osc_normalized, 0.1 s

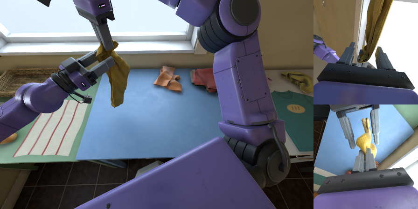R 507 -30 1225, 0 0 -100, 91 41 0, 7. L 497 -7 1189, 41 -91 7, 91 41 -1, 56. Base. Head -24 57. Camera 114 -28 1433, 49 -22 -84, -41 -91 0

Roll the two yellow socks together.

[-0.016, 0.028, 0.001, 0.000, 0.000, 0.000, 0.91, 0.000, 0.000, 0.000, 0.000, 0.000, 0.000, -0.20, 0.000, 0.000, 0.000, 0.000, 0.000]
